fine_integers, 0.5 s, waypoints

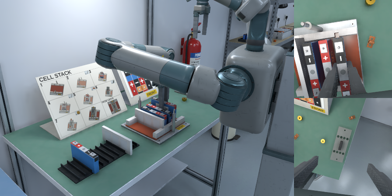R 454 -450 1228, 0 0 -100, 0 -100 0, 128. L 438 -2 943, 0 0 -100, -16 -99 0, 22. Base. Camera -142 1063 1510, 49 -77 -40, -84 -54 1
45388,-44961,122831,-31407,-7,41,12800,43777,-238,94250,-31311,2485,-44,2180,0,0,0

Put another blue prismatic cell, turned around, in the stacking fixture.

45348,-44953,122848,-31415,-7,44,12800,43730,-239,92019,-31303,2484,-44,0,-6,10,4
